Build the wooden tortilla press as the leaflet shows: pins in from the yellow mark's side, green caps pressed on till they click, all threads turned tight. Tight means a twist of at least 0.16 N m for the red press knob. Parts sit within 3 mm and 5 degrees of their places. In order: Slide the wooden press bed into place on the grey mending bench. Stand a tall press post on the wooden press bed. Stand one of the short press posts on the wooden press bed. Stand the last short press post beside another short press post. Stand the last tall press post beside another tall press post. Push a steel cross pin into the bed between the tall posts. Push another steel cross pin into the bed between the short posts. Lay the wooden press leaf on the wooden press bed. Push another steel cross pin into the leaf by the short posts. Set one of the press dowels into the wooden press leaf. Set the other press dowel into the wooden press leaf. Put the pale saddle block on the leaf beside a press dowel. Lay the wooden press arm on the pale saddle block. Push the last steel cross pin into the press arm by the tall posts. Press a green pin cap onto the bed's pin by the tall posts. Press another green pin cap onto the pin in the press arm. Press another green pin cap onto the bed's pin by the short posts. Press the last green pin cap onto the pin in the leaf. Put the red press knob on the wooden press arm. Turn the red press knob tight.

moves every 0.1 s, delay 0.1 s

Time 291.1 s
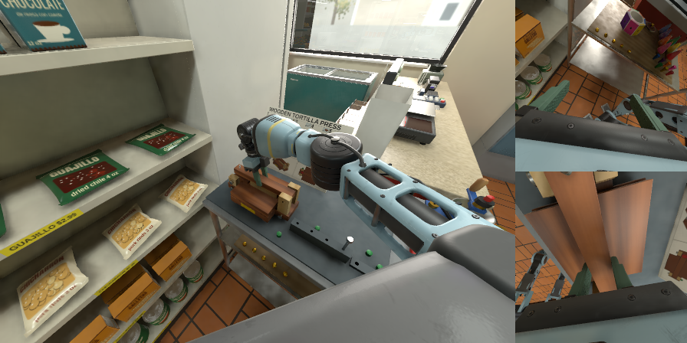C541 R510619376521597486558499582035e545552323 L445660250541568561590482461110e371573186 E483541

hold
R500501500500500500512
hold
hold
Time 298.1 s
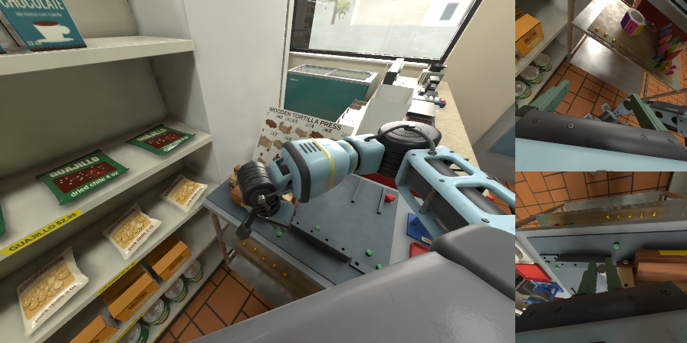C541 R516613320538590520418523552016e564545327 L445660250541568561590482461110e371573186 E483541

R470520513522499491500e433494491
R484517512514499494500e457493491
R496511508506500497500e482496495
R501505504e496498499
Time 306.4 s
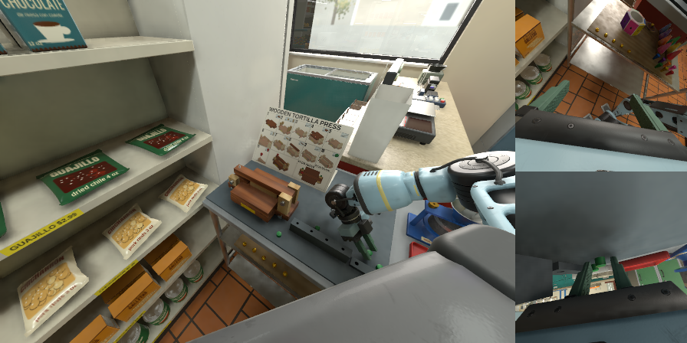C541 R600642313549564441577500564034e616554310 L445660250541568561590482461110e371573187 E483541

hold
R500500500
hold
hold
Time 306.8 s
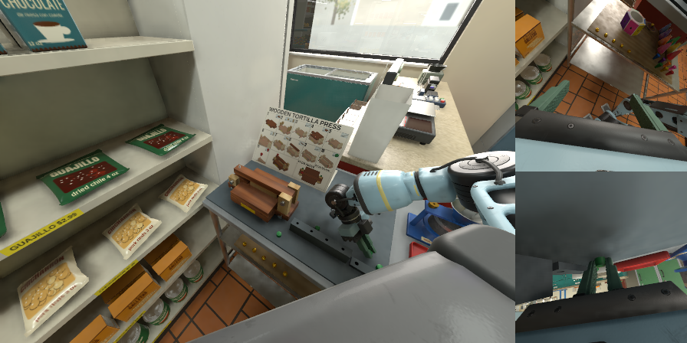C541 R600642313549564441577500564017e616554310 L445660250541568561590482461110e371573187 E483541

hold
R500495500 L506495507501501500500
R499490501 L515490517503502500500
R496485505498498505500 L526484530504502500500
R491484510496495511500 L534481540505503500460
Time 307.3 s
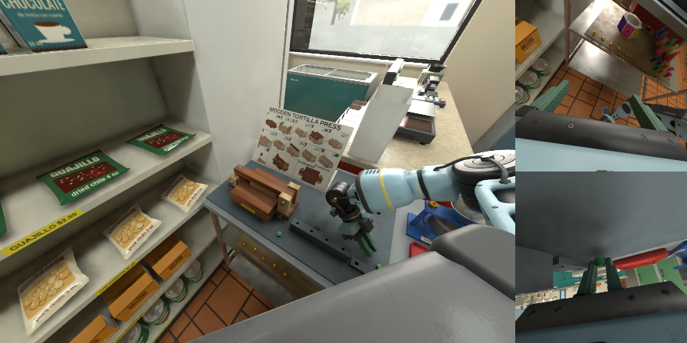C541 R599638314547565441576503565017e618552309 L451656258542566562589483458110e372578191 E483541

R484489518494491519500 L539482546506504500460
R478496524492488526500 L541484547506503500460
R475499527492485530500e491499507 L542486548505503500460
R475500528493484532500 L542487549505503500460
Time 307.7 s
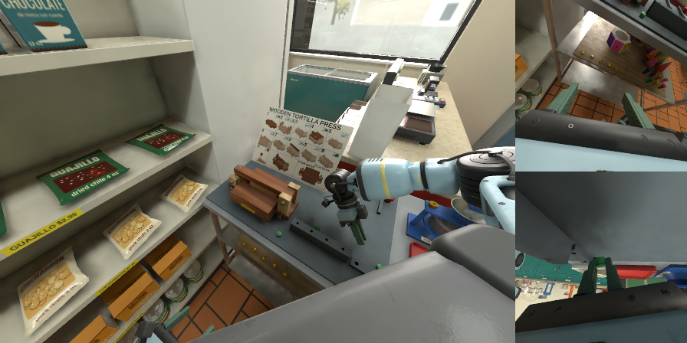C541 R590635324533573440557536574017e616550311 L469649279545560566587487452066e380593208 E483541

R475501528495484532500 L541487549505503500460
R475501527497483532500 L543487549505502499460
R475500526500483531500 L543487548505502499463
R475500526501483531500 L542487548506503500500
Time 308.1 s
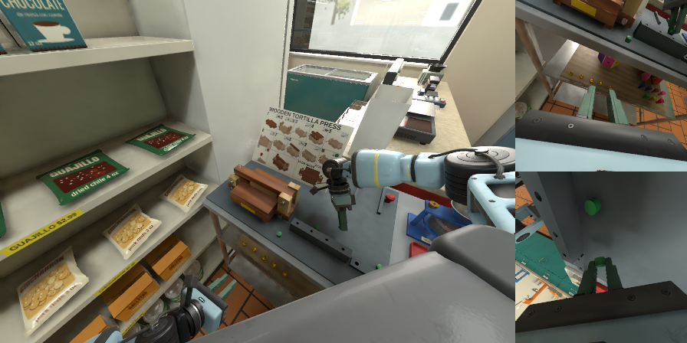C541 R579635336511581442514557581017e612553313 L488643301548555568585490448008e393603230 E483541

R475500527503483532500 L542488549507503500500
R476499527504483531500 L542489548507503500500
R475499528507483531500 L543490549507503500500
R475499527509483530500 L541493548506502500500
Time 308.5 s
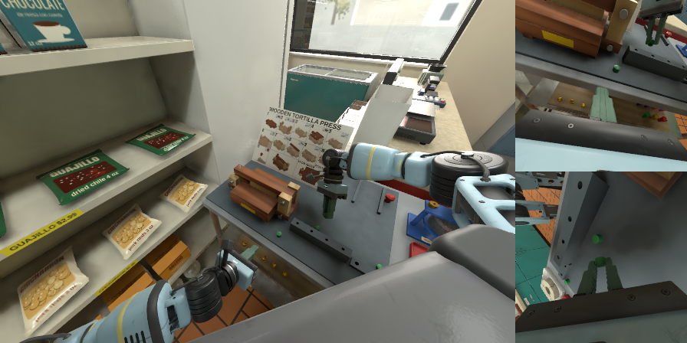C541 R569635346489583445472550582017e609556314 L505639320551548571583495444000e406605245 E483541

R476499527510483530500 L538498545506502500500
R475498528512484530500 L534503540505502500500
R476498527514485528500 L523505528503501500500
R476498527516485528500 L513503517
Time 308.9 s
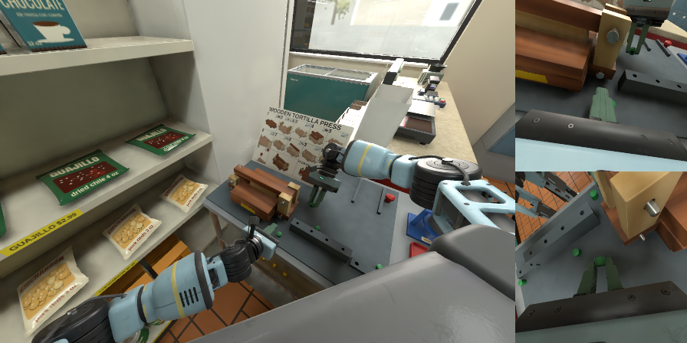C541 R557634360461580454433510574017e601562317 L522639340553543573581500441000e427604261 E483541

R475498527518486527500 L505503507
R476499527518488525500
R480504522516490520500
R485511514512493514500
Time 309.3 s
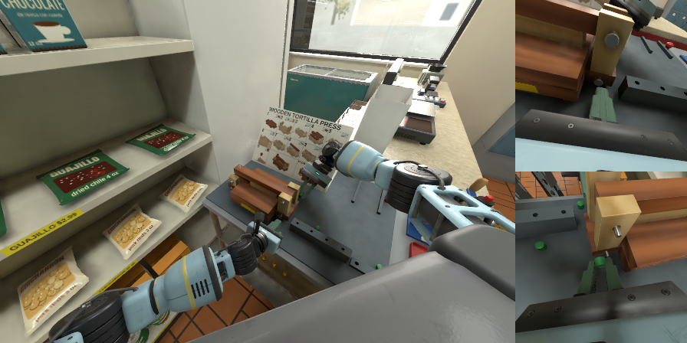C541 R547634371440572464425467557017e591569319 L523639342553542573581500441000e429604262 E483541

R491514507507497508500
R496512501
R499507499501500500500
hold
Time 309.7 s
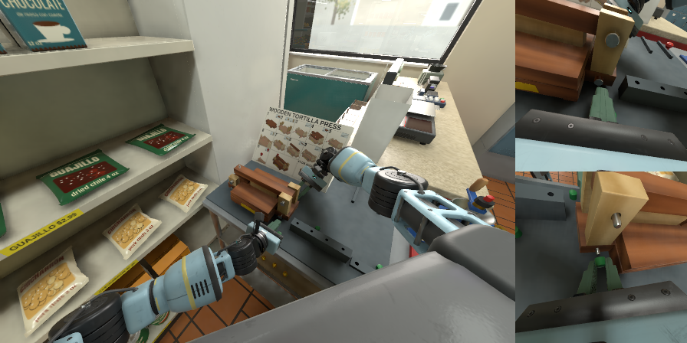C541 R544639373436570467426458553017e586572319 L523639342553542573581500441000e429604262 E483541

hold
hold
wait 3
L500501502
L500502503
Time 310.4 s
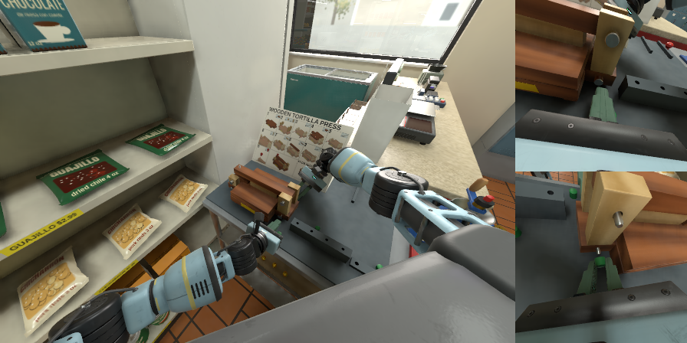C541 R544639372437570467426458553017e586572319 L523640342553543573581500441000e429604262 E483541

R499501499 L501503505500500501500
R498502498 L501504507
R497502497 L501504507500499501500
R497501496 L501503506
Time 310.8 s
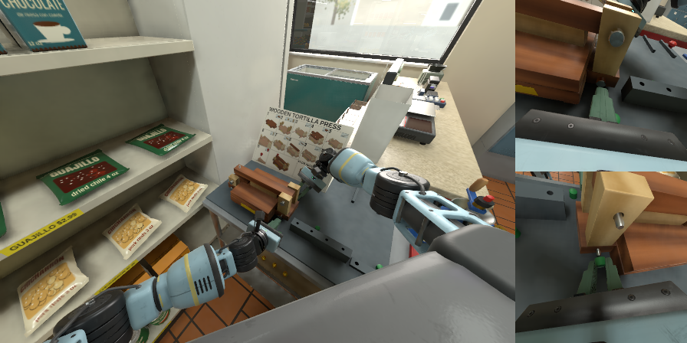C541 R543640372437570467426458553017e587573319 L523641345552543574581501442000e431603263 E483541

R496500495 L502501504
R496500494 L503499504
R495500494 L503500505
R495500493 L504500507
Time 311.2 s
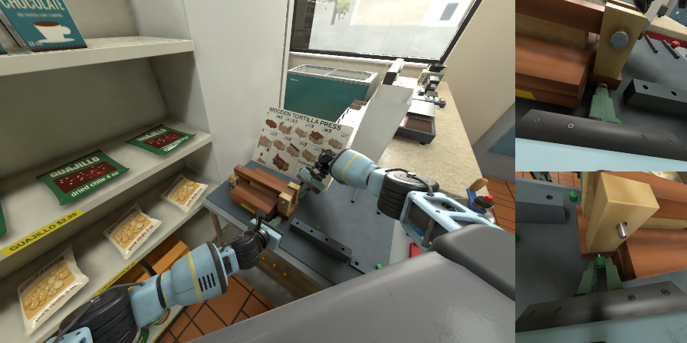C541 R542640370437570467426458553017e592572317 L524642346552543574581501442000e433603264 E483541

R494500492e508496499 L507499509
R492500490e506497499 L509497511
R491501490e503501500
R491502491497497502500
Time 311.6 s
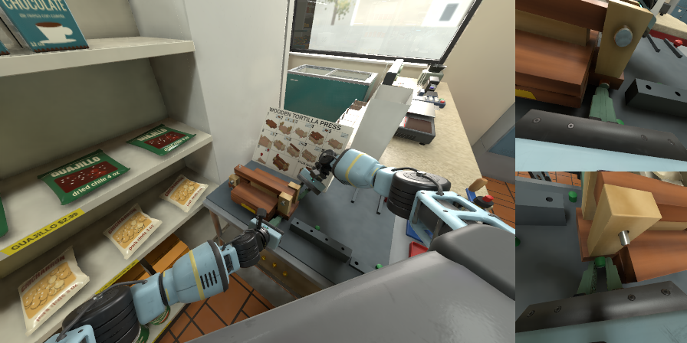C541 R542639369437572470427458553017e596571317 L524643347551545573582501442000e433602265 E483541

R493502493 L507496507
R495502496 L504495504
R496502498 L503497502
R497502499 L502499501
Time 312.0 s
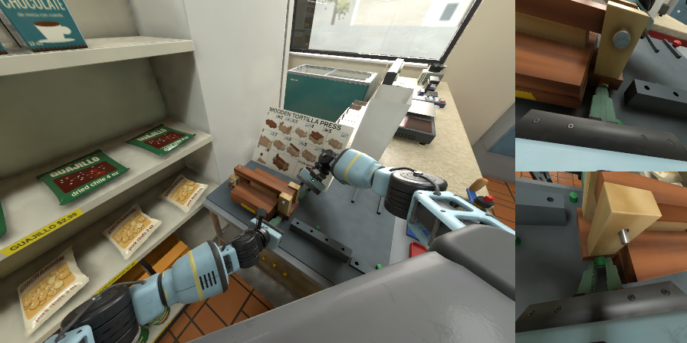C541 R542640369437571468426458553017e593571317 L524642347552544574581501442000e433602264 E483541

R498501499
hold
hold
R499500500 L499499499
R500500501 L497499496
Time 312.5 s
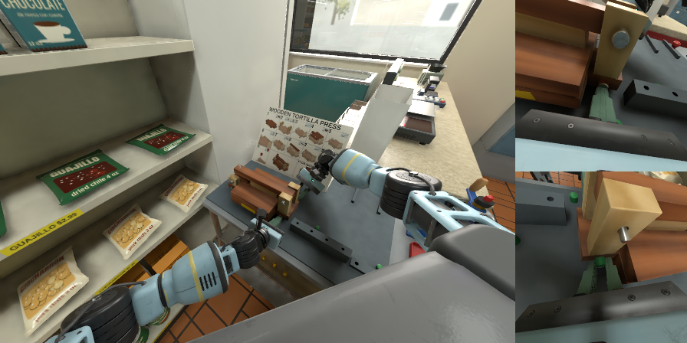C541 R542640369437570467426458553017e592572318 L524641346552543574581501442000e433603264 E483541

R501500502 L495501493
R501500502 L493500491
L494500492
R502500502 L495501495
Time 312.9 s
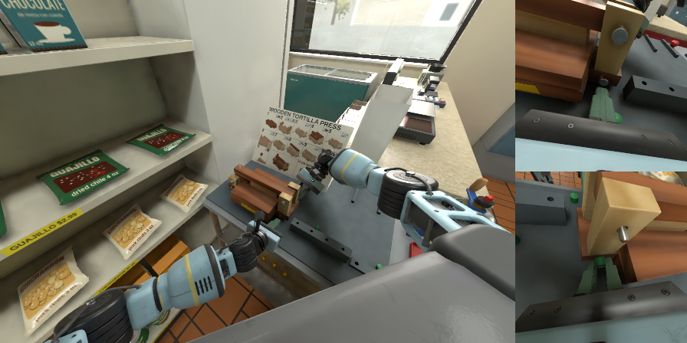C541 R542640370437570466426458552017e591572318 L522641343552543574581501442000e429604262 E483541

L498500497
hold
hold
hold
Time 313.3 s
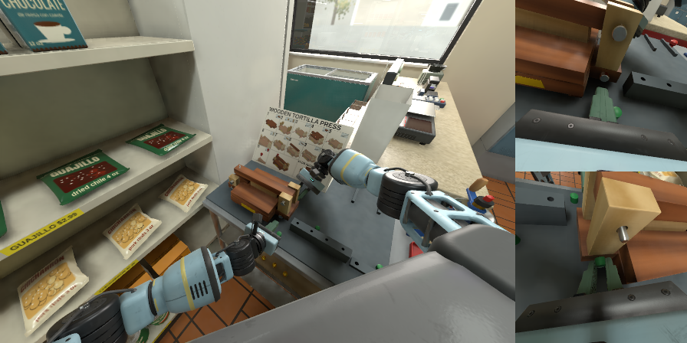C541 R542640370437570466426458552017e590572318 L521641342552543574581501442000e428604262 E483541

R501500501
R500500500500501500510
R500500500500500500508
R500500500500500500500
hold
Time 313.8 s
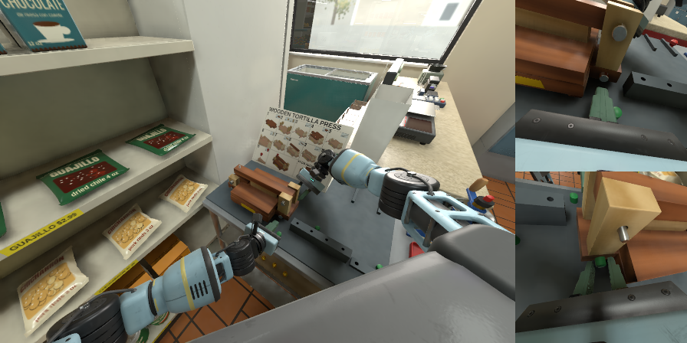C541 R542640369437570466426458552025e591572318 L521641342552543574581501442000e428604261 E483541

hold
hold
R503493501
R506486503
R509482502496503498500
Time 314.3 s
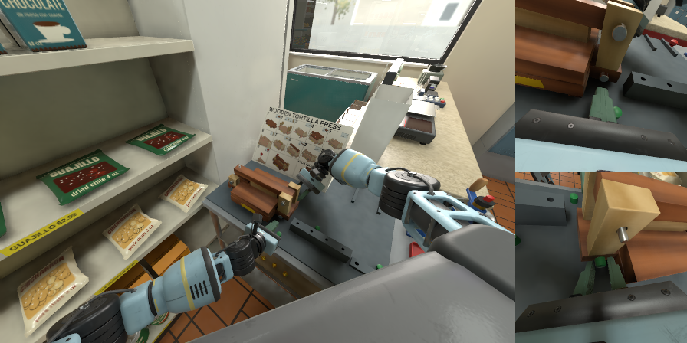C541 R543638370437570467426458553025e593570318 L521641342552543574581501442000e428604261 E483541

R511483498491507496500
R514488493485512493500
R515494488480516490500
R515497485478519488500
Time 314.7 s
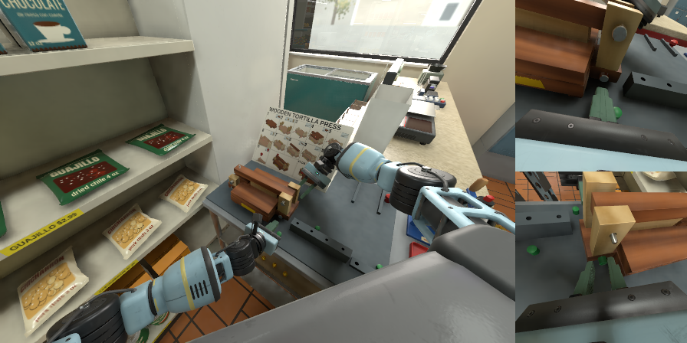C541 R547632369437569464430470565025e597567317 L521641342552543574581501442000e428604262 E483541

R516498484477520487509
R517498482476520486500
R517499479477520485500
R518500478478520484500e522489490
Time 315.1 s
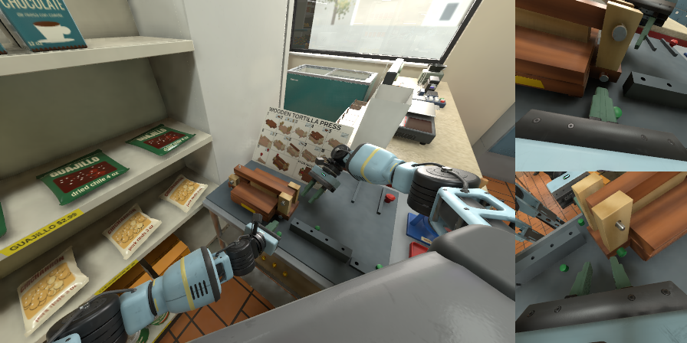C541 R555631360440568458455514588034e608564313 L521641342552543574581501442000e428604261 E483541

R519501477478521483500e521488490
R518500477478520483500e521490489 Le501503498
R519500476479520483500e521491488
R520499476480520482500
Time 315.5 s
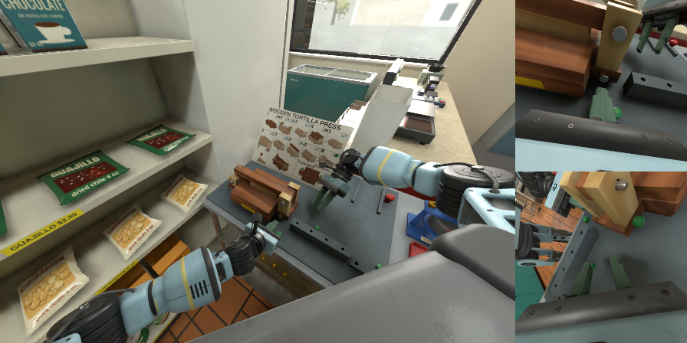C541 R563631350444569454492551586034e617560308 L521641342552543574581501442000e429605261 E483541

R520497476480520481500
R520500475480520480500
R521499477481520479500
R521498477482520479500
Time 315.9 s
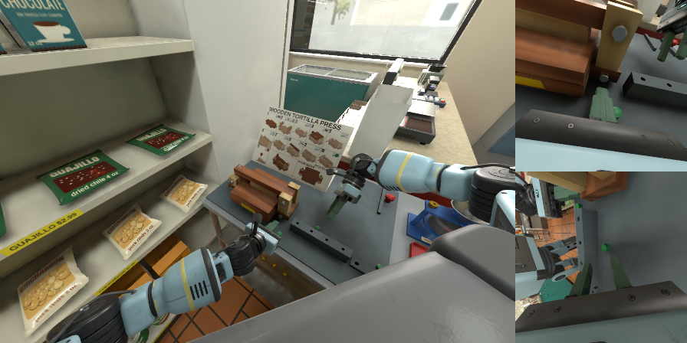C541 R572630339449570450534569563034e625555302 L521641342552543574581501442000e429605261 E483541

R520498477483519479500
R522498476483519478500
R523498476483519477500
R526498472483520476500
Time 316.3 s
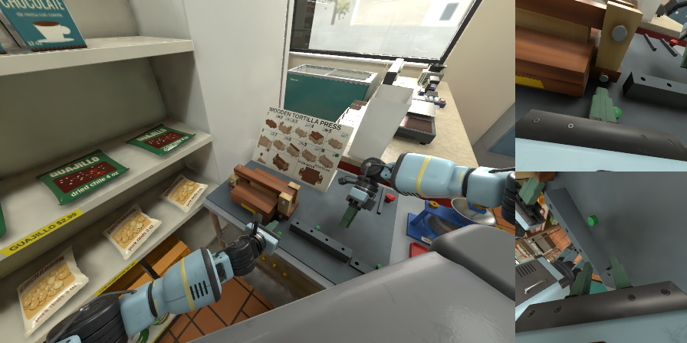C541 R582629329457572446571564530034e632552295 L521641342552543574581501442000e429605261 E483541

R528497469484520476500
R529497468484520476500
R527498471485519476500
R523498475486518476500
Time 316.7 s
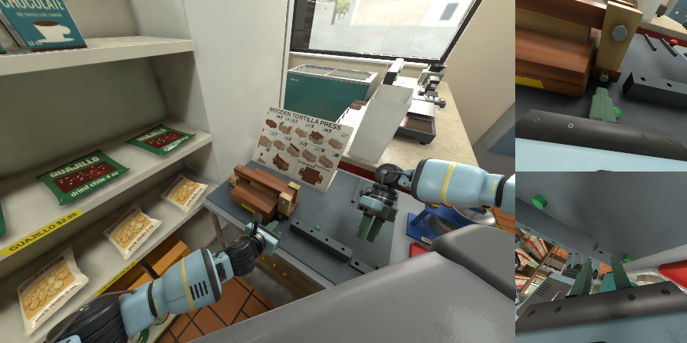C541 R594628315466572440593536492034e638549286 L521641342552543574581501442000e429605261 E483541

R520499478487517477500
R514506482490513482500
R509512486493508488500
R504514492497504494500
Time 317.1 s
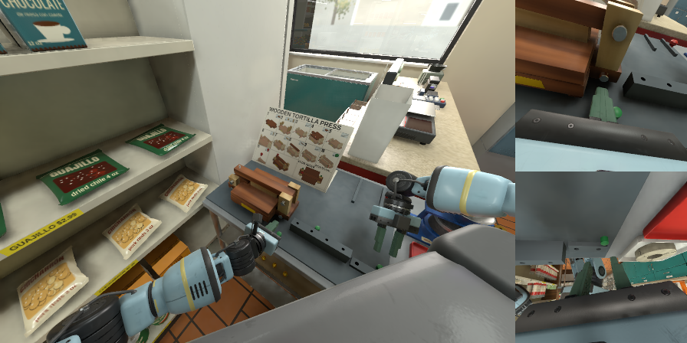C541 R602630306474571434594504467034e640549283 L521641342552543574581501442000e429605261 E483541

R501512496499501498500
hold
R500502500
hold
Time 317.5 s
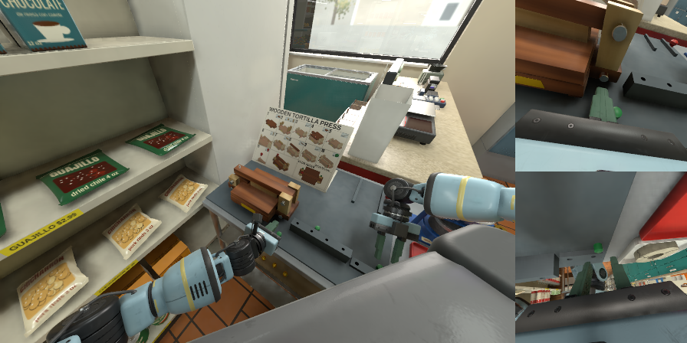C541 R602634305475570434594500465034e640550283 L521641342552543574581501442000e429605261 E483541

hold
hold
R498504498
R497508496
R497513495e497500505
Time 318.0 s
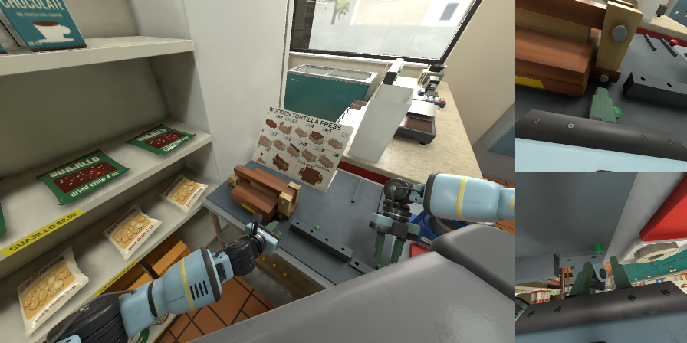C541 R602635304475570434594500465034e640550284 L521641342552543574581501442000e429605261 E483541

R497516494
R497515495
R499512495
hold
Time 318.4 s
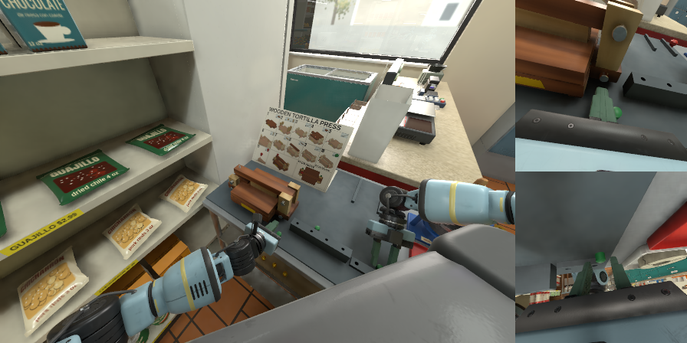C541 R601641302475570433594500465034e638551286 L521641342552543574581501442000e429605261 E483541

hold
R499500500500501499466
hold
R500501500500500500500
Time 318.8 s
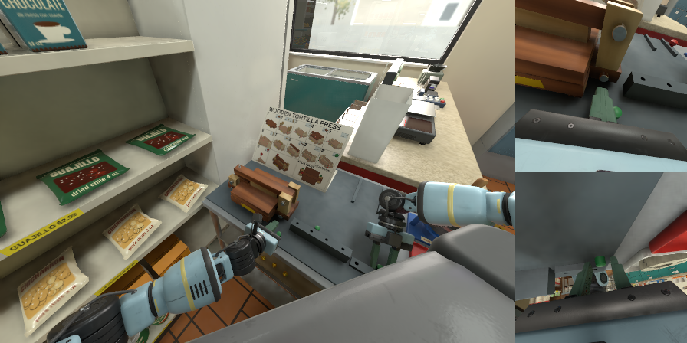C541 R601642301475570434594500465033e638551286 L521641342552543574581501442000e429605261 E483541

hold
hold
R500500500
hold
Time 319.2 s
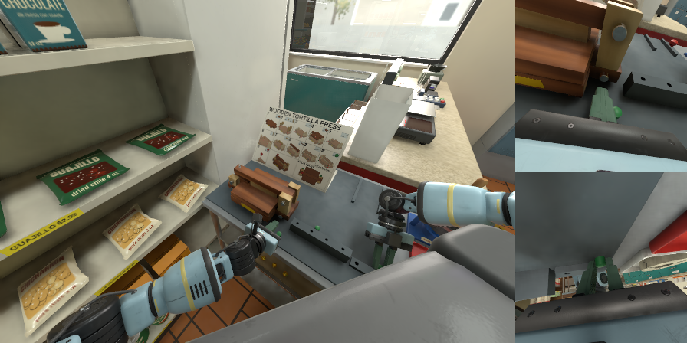C541 R601642301475570434593500465017e638551286 L521641342552543574581501442000e429605261 E483541

hold
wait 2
R500495500
R499490501501499501500 L499500499501501501500
R495483508502497504500 L498497497505502503500
